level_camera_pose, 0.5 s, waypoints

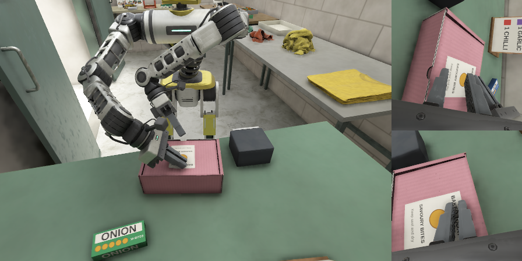R -50 436 402, 71 70 -2, -2 -1 -100, 7. L -56 408 506, 52 63 -57, -1 -67 -75, 26. Base. Camera 537, -1 62 78, 100 2 0
R488609351571570498498499400007 L486602377552563443499433425026 B500500500

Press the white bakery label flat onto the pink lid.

R486608358571571499499500400009 L508596381552568449499440420049
